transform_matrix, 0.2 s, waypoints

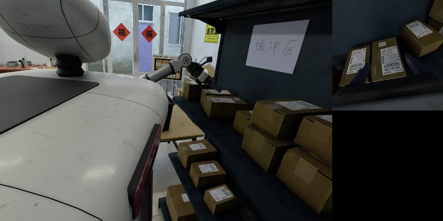R 746 -409 671, 13 -81 -58, -99 -16 0, 96. Base. Camera -179 -252 901, 92 10 -39, 13 -99 5
matrix: 0.088 -0.988 0.130 0.746 -0.569 -0.157 -0.807 -0.409 0.818 -0.003 -0.575 0.671; gripper: 0.096
base: 0.000 0.000 0.000

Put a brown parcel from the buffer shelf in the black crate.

matrix: 0.088 -0.988 0.129 0.747 -0.569 -0.156 -0.808 -0.409 0.818 -0.002 -0.576 0.671
base: 0.001 0.000 0.000
